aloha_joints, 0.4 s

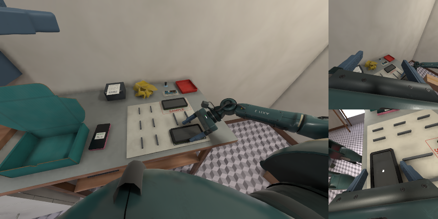R joints 40 71 -63 106 -55 54 -82, 384 -205 36, 1 80 -60, 100 -1 0, 92. L joints 77 57 -17 143 -103 74 35, 354 135 482, 78 -61 -14, -63 -75 -20, 110. Torso joints 408. Base. Head -13 45. Camera 109 -19 489, 69 -16 -70, -23 -97 0
[1.337, 0.994, -0.300, 2.502, -1.801, 1.297, 0.605, 1.00, 0.702, 1.234, -1.098, 1.845, -0.965, 0.934, -1.429, 0.84, 0.408, 0.000, 0.000, 0.000, -0.229, 0.780]

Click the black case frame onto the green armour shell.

[1.337, 0.994, -0.300, 2.502, -1.801, 1.297, 0.605, 1.00, 0.705, 1.238, -1.096, 1.850, -0.965, 0.936, -1.422, 0.84, 0.408, 0.000, 0.000, 0.000, -0.229, 0.780]
